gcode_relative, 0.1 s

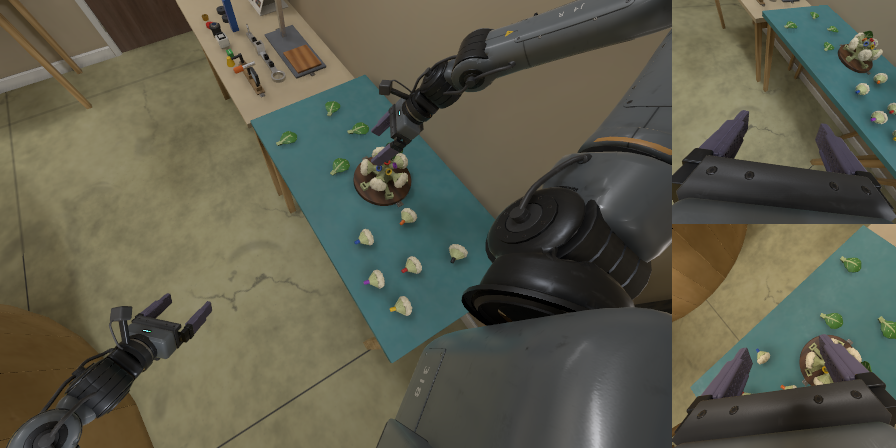R 339 -529 345, 44 27 -85, 45 -89 -5, 94. L 538 41 257, 20 -72 -66, -94 -33 7, 94. Base. Camera 190 -52 919, 21 -36 -91, -87 -50 0

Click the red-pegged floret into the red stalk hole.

T1 G91 G1 X-18.0 Y4.4 Z-13.8 A0.2 B-0.5 C2.3 S75.0
